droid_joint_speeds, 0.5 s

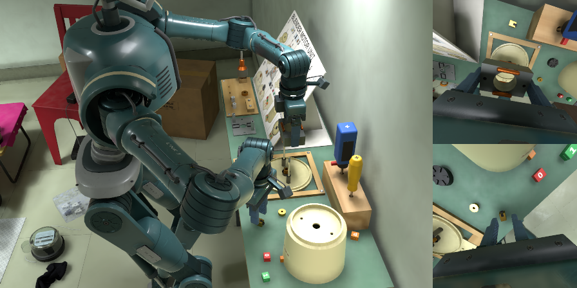R joints 87 62 -116 127 -109 69 -73, 329 -243 843, 0 -1 -100, -61 -79 0, 30. L joints 76 4 -77 81 74 -100 74, 449 -51 947, 0 0 -100, -1 -100 0, 88. Torso joints 408. Base. Camera 217 -1039 1734, 2 78 -63, 99 -8 -7

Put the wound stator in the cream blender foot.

[0.00, 0.00, 0.00, 0.00, 0.00, 0.00, 0.00, 0.73, -0.01, -0.14, -0.03, -0.26, -0.05, 0.07, -0.11, 0.29, 0.000, 0.000, 0.000, 0.000]
